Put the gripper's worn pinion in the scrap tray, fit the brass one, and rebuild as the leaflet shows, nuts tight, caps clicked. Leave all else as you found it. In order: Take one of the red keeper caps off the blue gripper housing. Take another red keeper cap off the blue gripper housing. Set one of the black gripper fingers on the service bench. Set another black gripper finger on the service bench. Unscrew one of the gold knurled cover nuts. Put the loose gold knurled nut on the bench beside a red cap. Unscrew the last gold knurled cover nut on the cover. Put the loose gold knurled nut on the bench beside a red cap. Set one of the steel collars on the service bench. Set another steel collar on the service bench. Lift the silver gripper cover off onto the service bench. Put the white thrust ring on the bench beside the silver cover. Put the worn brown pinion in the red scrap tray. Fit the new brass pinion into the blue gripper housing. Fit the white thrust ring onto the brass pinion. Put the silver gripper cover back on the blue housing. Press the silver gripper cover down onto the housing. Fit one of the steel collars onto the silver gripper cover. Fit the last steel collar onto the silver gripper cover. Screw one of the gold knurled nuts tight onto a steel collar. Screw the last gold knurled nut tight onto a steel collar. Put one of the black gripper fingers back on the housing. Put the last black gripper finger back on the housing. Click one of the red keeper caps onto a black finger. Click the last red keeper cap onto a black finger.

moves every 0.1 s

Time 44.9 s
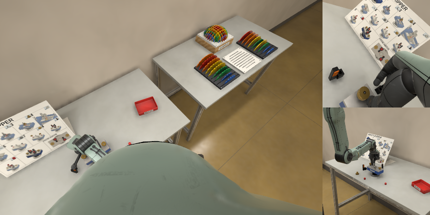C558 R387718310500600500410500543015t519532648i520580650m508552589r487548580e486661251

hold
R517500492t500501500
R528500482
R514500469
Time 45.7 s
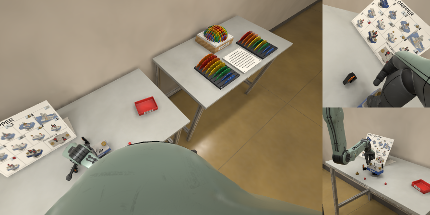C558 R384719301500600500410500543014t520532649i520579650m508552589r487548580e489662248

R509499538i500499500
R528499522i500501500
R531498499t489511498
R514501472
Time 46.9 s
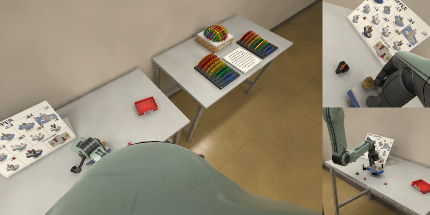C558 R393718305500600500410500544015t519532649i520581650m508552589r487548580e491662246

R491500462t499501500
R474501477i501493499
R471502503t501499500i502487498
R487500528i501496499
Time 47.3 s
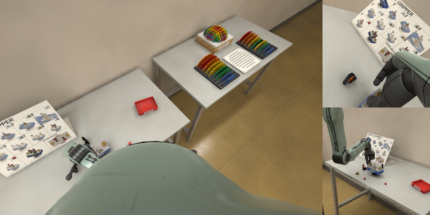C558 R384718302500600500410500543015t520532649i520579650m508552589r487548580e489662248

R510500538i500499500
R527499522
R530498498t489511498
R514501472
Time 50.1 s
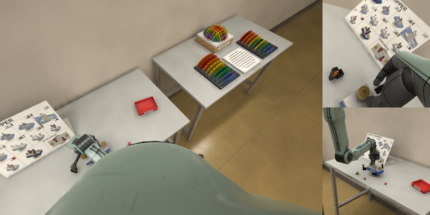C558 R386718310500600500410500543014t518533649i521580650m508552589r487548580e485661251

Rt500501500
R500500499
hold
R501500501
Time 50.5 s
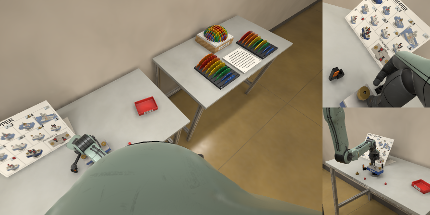C558 R386718310500600500410500543014t519533649i521580651m508552589r487548580e485661251

R501500502t501499500
R500500501
hold
hold
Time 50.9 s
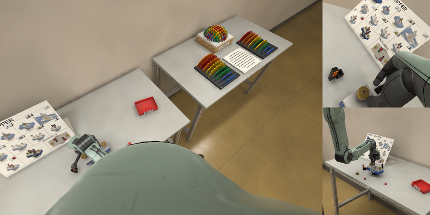C558 R387718311500600500410500543015t519532649i521580651m508552589r487548580e486661251

hold
R516500492
R528500482
R514500469
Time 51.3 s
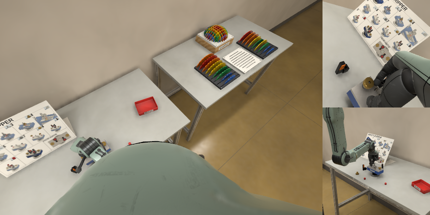C558 R394718305500600500410500544016t519532649i520581651m508552589r487548580e492662247

R492500463
R475502479i501492498
R470502506i501487498
R485499529i500496499
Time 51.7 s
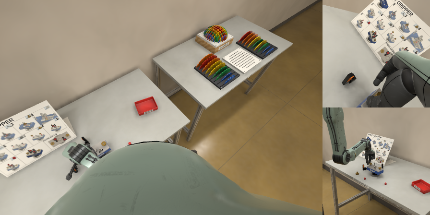C558 R384718302500600500410500543015t521531649i520579650m508552589r487548580e489662248

R510500538i500499500
R528499522t493504499i500501500
R530498497t490513498
R514501471t498505499
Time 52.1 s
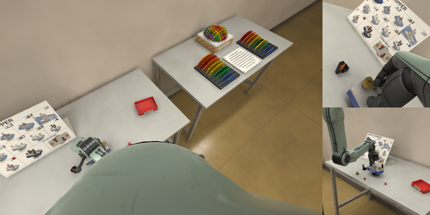C558 R393718305500600500410500544014t518533648i520580650m508552590r487548580e491662246

R491500462t500501500
R474502477
R471502504i501488499
R486499529i500497499
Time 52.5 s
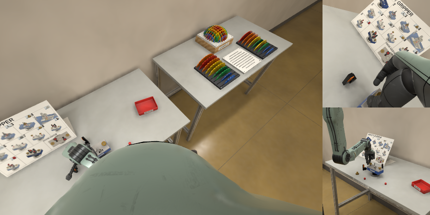C558 R384718302500600500410500543014t520532649i521579650m508552589r487548580e489662249

R509500539i500499500
R521500525i500501500
R518498504t491512498
R507500487
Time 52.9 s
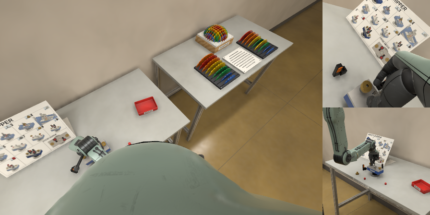C558 R390718307500600500410500544014t519533648i521579650m508552589r487548580e489661248

R495498481t500501500
R493498487
hold
hold
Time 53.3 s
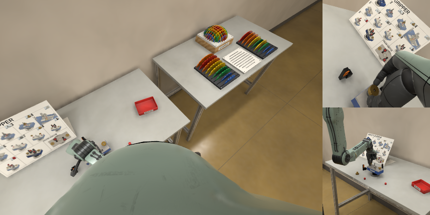C558 R389717303500600500410500543014t519533649i521579650m508552590r487548580e490662248

hold
Rt501501500i500499500
Rt501505500i500496500
hold
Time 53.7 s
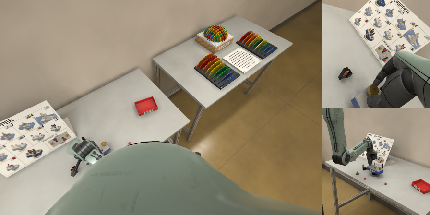C558 R389717304500600500410500543012t519535649i521578650m508552590r487548580e490662248

R500501500t500501500i500498500
Rt500504499i500496499m500500499r500500499
Rt501509497i501491497m500500496r500500496
Rt501514496i502487496
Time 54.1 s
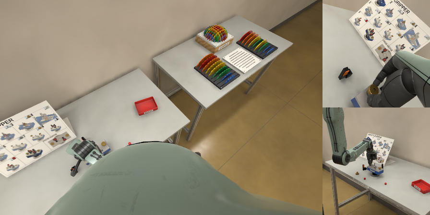C558 R389718303500600500410500543010t519536648i521577650m508553587r487548577e490662247

Rm500500496r500500496
Ri502487497m500500496r500500497
R500498500m500500496r500500497
R500497500t502511497i502489497m500500496r500500497
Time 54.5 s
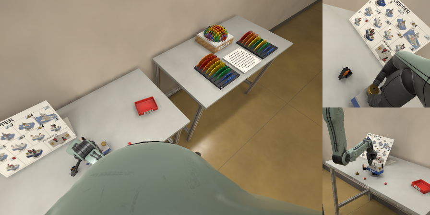C558 R389717303500600500410500543009t519536648i521577650m508553582r487549573e490662247

Rt502506499i501494498m500500496r500501497
R500498500t502505499i501495499m500500496r500501497
R500494500i500495499
R500489500m500501498r500501498
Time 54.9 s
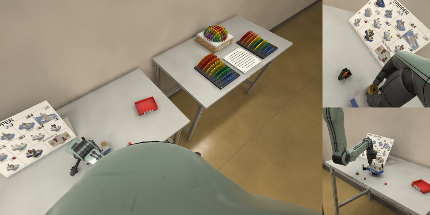C558 R389715303500600500410500543010t520536648i521577650m508553578r487550570e490662247

R501479501r500502499
R505471503i501493498
R519476513t500508498i501492498r500501499
R533486523t500509498i501491498m500500499
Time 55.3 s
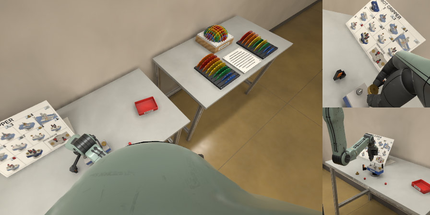C558 R395705308500600500410500543011t520536648i521577650m508554577r487551569e491662247

R541494528t500511497i501490497
R542498529t501512497i502488497r500500499
R541500529t501513496i502487496
R540502528
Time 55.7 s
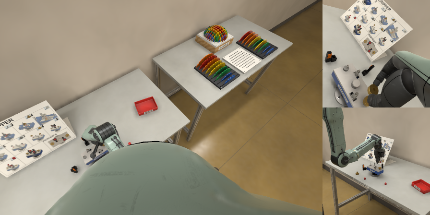C558 R412704320499600500410499543010t519536648i521576650m508554576r487551568e495662246

R539508527t502513497
R537516525
R530528520
R521540515
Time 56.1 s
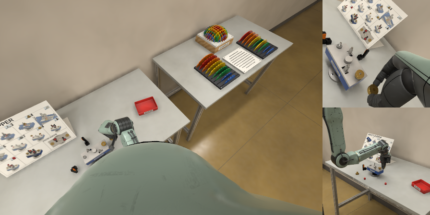C558 R427714330499600500410499543010t519536648i521576650m508554576r487551568e496662246

R512547509
R506547505
R503543502
R501536500
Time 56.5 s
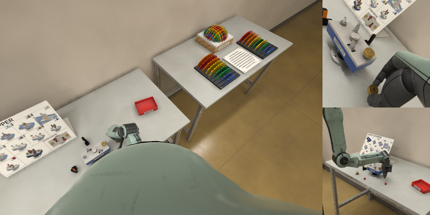C558 R430734333500600499410500543010t519536648i521576650m508554576r487551568e496662247

R500525500
R499515499
R499506499
R500501500t501511497i501490497m500501499
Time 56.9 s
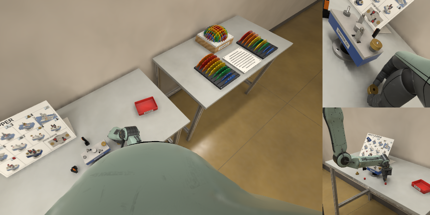C558 R430739333500600500410500543010t519536648i521576650m508554576r487551568e495662248

Rt501507498i501494498
Rt501505499i501495499
Rm500499501r500500501
Rm500499502
R499500500
hold
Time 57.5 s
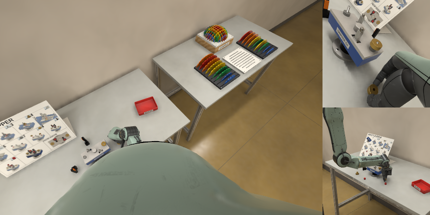C558 R430739333500600500410500543011t520535649i521577650m508554577r487551568e495662248

R499500500
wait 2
Rt500504499i500496499
R500500500500499500500t500502500i500499500
Rt500499500i500501500
hold
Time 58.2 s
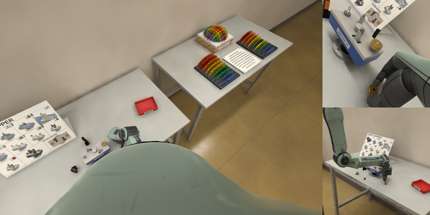C558 R429739333500600500410500543012t519535649i521578650m508554577r487551569e495662249

Rt500499500i500501500
Rt500499500i500501500
hold
R500498500i500501500
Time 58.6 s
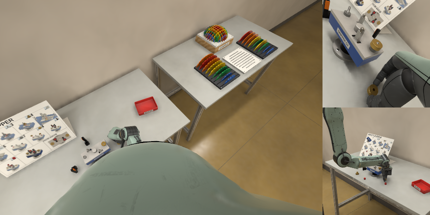C558 R429739333500600500410500543014t519533649i521579650m508554577r487551569e495662249

R500493500
R500487500500501500500m500500502r500498504
R500475500m500501505r500499506
R499465499m500499508r500499506
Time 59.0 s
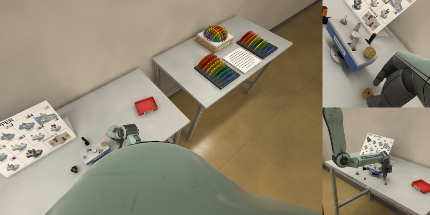C558 R429731333500600500410500544014t519533649i521579650m508554581r487550573e496662247

R497456499i499500500m500499504r500499506
R492451498m500500503r500498505
R481457495m500500503r500499504
R470470493m500500503
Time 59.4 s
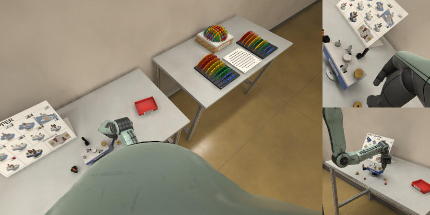C558 R425713331500600501410499544014t519533649i520580650m508553585r487548579e495662247

R471496493m500500503
R478518494m500500503
R488523497
R497517500
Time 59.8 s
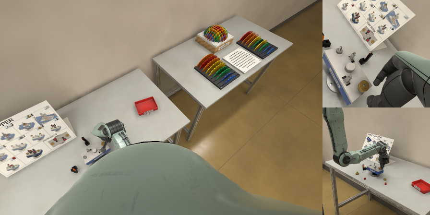C558 R415718329500600500410500543014t519533649i520580650m508553589r487549579e494662249

R500509500
hold
hold
R507500494
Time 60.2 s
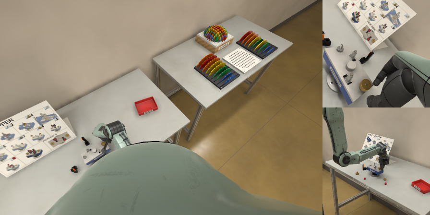C558 R416719328500600500410500543014t519533649i520580650m508553589r487549579e494662249

R511499487
R501499473
R487500464
R474502477
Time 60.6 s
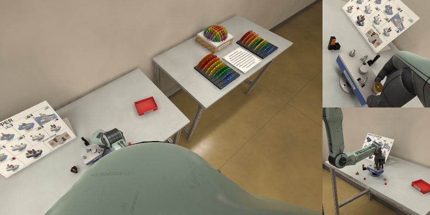C558 R414719317500600500410500544017t519533649i519585651m508553589r487549579e498662242

R470501503i502488498
R486499529i500497499
R509501539
R527500523i500501500
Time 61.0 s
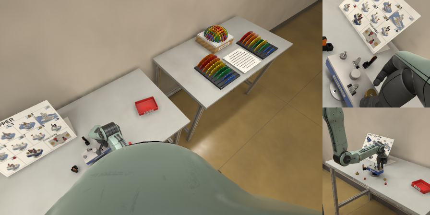C558 R412719328500600500410500544023t526523650i520579650m508553589r487549579e493662250

R531498499t489512498
R514501472t496506499
R491500462t499501500
R474501477
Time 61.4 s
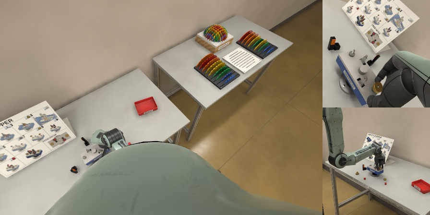C558 R414719317500600500410500544017t519533649i520585650m508553589r487549579e498662242

R470501503t501499500i502488499
R486500529i500497500
R509501539
R527499523i499501500
